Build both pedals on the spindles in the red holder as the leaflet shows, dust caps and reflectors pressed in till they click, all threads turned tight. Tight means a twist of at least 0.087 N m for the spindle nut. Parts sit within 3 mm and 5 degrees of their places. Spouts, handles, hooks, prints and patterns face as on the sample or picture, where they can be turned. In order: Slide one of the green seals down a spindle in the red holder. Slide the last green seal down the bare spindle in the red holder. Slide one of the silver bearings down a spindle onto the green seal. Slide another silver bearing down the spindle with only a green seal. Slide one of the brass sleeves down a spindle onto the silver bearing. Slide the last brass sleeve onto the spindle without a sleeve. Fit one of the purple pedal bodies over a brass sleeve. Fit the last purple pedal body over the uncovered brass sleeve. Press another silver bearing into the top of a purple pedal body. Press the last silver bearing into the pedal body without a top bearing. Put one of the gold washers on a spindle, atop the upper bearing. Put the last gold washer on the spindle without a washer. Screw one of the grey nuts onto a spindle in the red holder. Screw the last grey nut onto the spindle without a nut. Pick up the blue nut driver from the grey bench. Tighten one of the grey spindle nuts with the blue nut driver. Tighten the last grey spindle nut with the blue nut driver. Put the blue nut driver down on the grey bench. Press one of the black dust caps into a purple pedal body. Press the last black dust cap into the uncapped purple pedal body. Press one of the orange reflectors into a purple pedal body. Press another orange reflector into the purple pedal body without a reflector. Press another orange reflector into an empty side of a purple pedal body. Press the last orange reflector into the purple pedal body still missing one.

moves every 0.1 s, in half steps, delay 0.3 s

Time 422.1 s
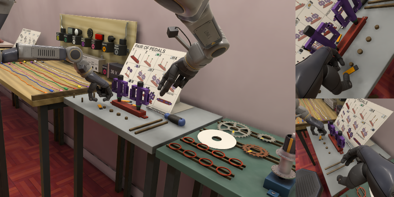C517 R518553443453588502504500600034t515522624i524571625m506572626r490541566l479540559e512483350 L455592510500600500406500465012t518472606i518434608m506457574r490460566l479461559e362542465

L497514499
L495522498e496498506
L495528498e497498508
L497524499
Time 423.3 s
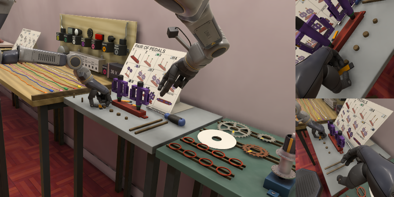C517 R518553443453588502504500600034t515522624i524571625m506572626r490541566l479540559e512483350 L455599510501600500406501465004t518467606i518440607m506457574r490460566l479461559e362541466

Lt501494497i501506497m500500497r500500497l500500497
Lt501492496i501508496m500500497l501500497
L495500498i501507497m500500497r500500497
L496498500t500492496i501509496m500500497r500500497l501499498
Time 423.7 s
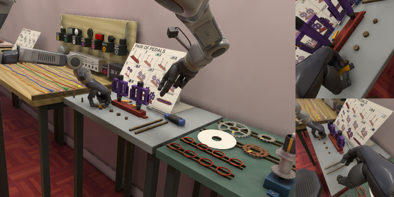C517 R518553443453588502504500600034t515522624i524571625m506572626r490541566l479540559e512483350 L455599510501600500406501465003t518467606i519441607m506457573r490460566l479461559e362541466

L496492500501502502500m500500497l500500498
L497488499500506500500i502509496m500500497r500500497l500500498
L497486497500514500500m500500497r500500497l500500498
L494488496500520500500
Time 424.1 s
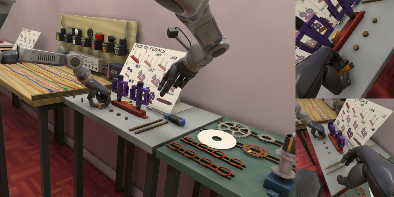C517 R518553443453588502504500600034t515522624i524571625m506572626r490541566l479540559e512483350 L455599510500600500406500465003t518466606i518441607m506456569r490460562l479460555e362541466

L492492497500526500500m500500497r500499497l500499498
L492496497500532500500
L492496497500534500500
L492496497498534501500t501492496i501509495m500499498r500499499l500499499
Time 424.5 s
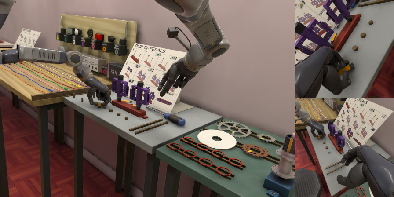C517 R518553443453588502504500600034t515522624i524571625m506572626r490541566l479540559e512483350 L454596509500600500403500476002t518466606i519441608m506456566r490460559l479460553e362542466

L492496497498536501500
L492496497499536498500
L491496495501534497500r499498499
L491496495500534500500
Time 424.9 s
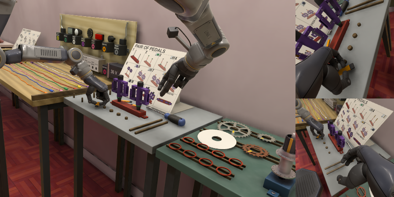C517 R518553443453588502504500600034t515522624i524571625m506572626r490541566l479540559e512483350 L453596508499600500400499502003t518466606i519441608m506456563r490459557l478459551e366543466

L492496497500536500500
L492496497500536500500
L490496497501534502500
L492496497500534500500
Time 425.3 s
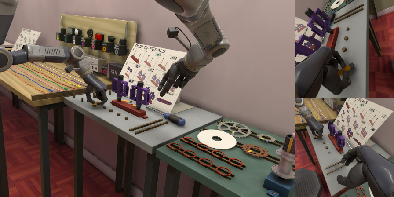C517 R518553443453588502504500600034t515522624i524571625m506572626r490541566l479540559e512483350 L452595507500600500404500529003t518466606i519442608m506455563r490457556l478459551e372544467

L491498495500534500500
L491496495500534500500
L490496497500534500500
L492496497500536500500
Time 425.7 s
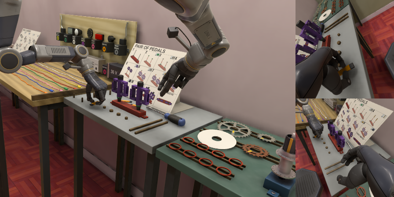C517 R518553443453588502504500600034t515522624i524571625m506572626r490541566l479540559e512483350 L451594507501600500415500553003t518466606i519442608m506455563r490457556l478459551e379544469

L491498495499534503500
L491498495499532503500
L492504497500528500500
L495510498500522500500
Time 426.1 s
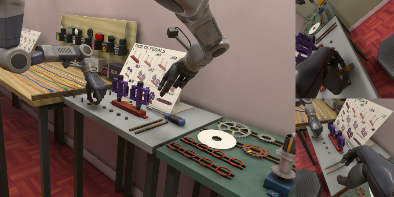C517 R518553443453588502504500600034t515522624i524571625m506572626r490541566l479540559e512483350 L449593506500600500432500574003t518466606i519442608m506455563r490457556l478459551e386544471

L495516498500514500500
L497520499500506500500
L497520499500502500500
L497514499
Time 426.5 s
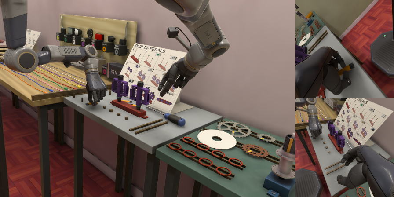C517 R518553443453588502504500600034t515522624i524571625m506572626r490541566l479540559e512483350 L448595505500600500447500585003t518466606i519442608m506455563r490457556l478459551e390544472

L497508499
L498504501
hold
hold
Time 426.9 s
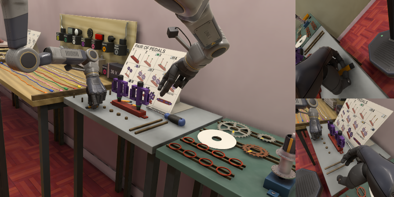C517 R518553443453588502504500600034t515522624i524571625m506572626r490541566l479540559e512483350 L448599505500600500449500586003t518466606i519442608m506455563r490457556l478459551e390544472

Ri500501500
Rt500496501i499507501m500495497
Rt500485502i497518502m499482485
Rt500474500i496528500m499475468
Rt500471498i495527497m500478456
Rt500479497i494517496m501489468
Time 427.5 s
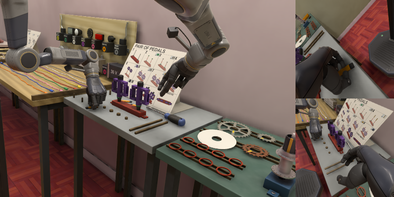C517 R518553443453588502504500600037t515520625i523575626m506569624r490541566l479540559e512483350 L448599505500600500449500586003t518466606i519442607m506455563r490457556l478459551e390544473

hold
Rm501499494
Rm500501496
hold
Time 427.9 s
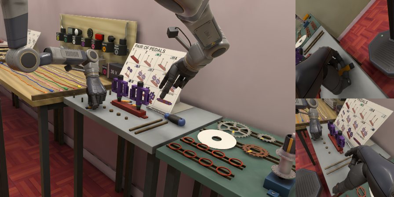C517 R518553443453588502504500600069t515489624i517604624m506543580r490541566l479540559e512483350 L448599505500600500449500586003t518466606i519442607m506455563r490457556l478459551e390544473

Rm500501498
hold
R494500502499500498500t500506501i499487502 Lt500495498i501506497
R486502508500498496500t500512502i499482498 L498500501t500499500i500501500
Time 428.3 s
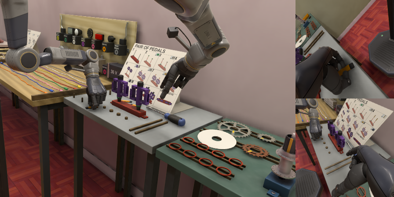C517 R518553443453588502504500600072t515488623i516605623m506544574r490541566l479540559e512483350 L448599505500600500449500586003t518466606i519442607m506455563r490457556l478459551e390544473

R475508517501496493500t500512501i500483495 Lt500501500i500499500
R460516529502492488500t500511499i500486486 Lt500503501i500497500
R445522540504490483500t500510492i501489485e519500520 Lt500504500i500496500
R435528548505488481500t500511486i501490489 Lt500506500i499493500m500500502r500501501l500501501
R431532552506486478500t501511484i502490496 L497496499i499493500m500501506r500501502l500501504
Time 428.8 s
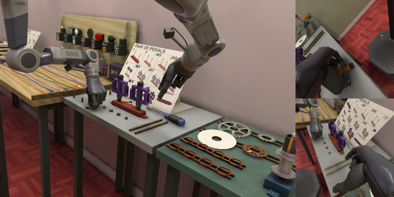C517 R515555445457590502502499600050t515500625i515586621m506544574r490541566l479540559e513484352 L448599505500600500449500586004t518467606i519441608m506455563r490457556l478459551e390544473

R428534556505486476500t501512488i501493499e549490562 L497488499t499503500i498494500r500502506l500501503
R431532552505488476500t501512494i501495500e557478582 L496480502t499500500i499498500m500500506r500501504l501501506
R435526546505488481500t501510498i501495500e548490580 L493474505498496501500i500501500m500500506r501503504
R438524543506488483500t500505500i500499500e513550547 L492470507498492501500r501502503l501501504
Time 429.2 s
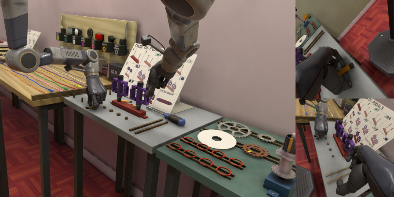C517 R502562456470596501492496600029t516514610i517572608m506544574r490541566l479540559e522483361 L448598505500600500449500586013t518473606i518434607m506456566r490458558l478460553e390544472

R436526545507488480500t500496500i500499500e480606521 L487464512494488502500m500500503r500501503
R434530549506490478500t500499500i500499500e462628524 L482458518491482504500
R432532551505488476500t500502500i500498500e456622540 L476456527489474505500m500500501l500500501
R432532556507488475500e454608551 L474460532488470507500r500499501
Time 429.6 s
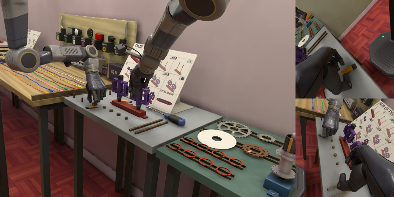C517 R488568467484599502481495598016t517525607i517568608m506544574r490541566l479540559e525493373 L447592506499600499446501584013t517473606i518434607m506456573r491461563l479461558e390544473

R430534557507486475500t501505500e451596559 L473462535488470507500r500499501
R429534555505486476500t501505498i501494498m500500499r500500499 L471462536488470507500r500499501
R434532549506488478500t500500499i500499500r500499500 L472464533488472507500
R438530543507488480500t500499500i500501500m500500501 L476466527488474507500r500500501
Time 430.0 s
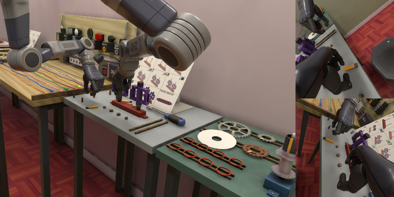C517 R474576479501600506471494596015t517525607i517566608m506544574r490541566l479540559e515517384 L442583512496599489430505571012t517472606i518434607m506456574r490460565l478461560e393544474

R443528541505488481500t500499501m500500501r500500501 L478468526490474506500e495500524
R444526542505488481500 L478468526491476504500e470502532
R444526542506490483500t500501500 L476470525489476505500e462502533
R443526541506490483500 L475468528488474507500e462500535
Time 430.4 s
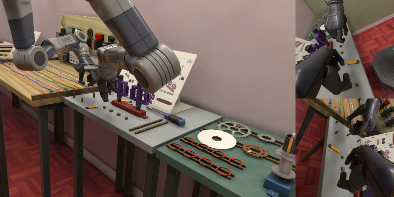C517 R460583490515598511461496592013t517527606i518565608m506544574r490540566l479540559e504530396 L437575519495598479416507554012t517472606i518434607m506456574r490460566l478461560e395543478

R447526539506490483500 L472464533488470507500e462498535
R458520530505492487500 L472462533488468507500e464496534
R473512518503494492500 L472462531487468505500e465494531
R486506508502496495500 L472462531487470505500e467492531
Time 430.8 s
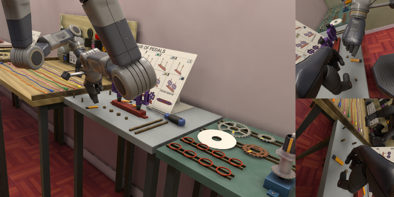C517 R449589500528595515454499589012t517528606i517566608m506544574r490540566l479540559e490538406 L432568525495595470407506536012t517472606i518434607m506456574r490460566l478461560e386543486

L472462531488470507500e470492532
R500498500 L473464530488472507500e473492528
L478468524490474506500e478492524
L483476518493482503500e485494517
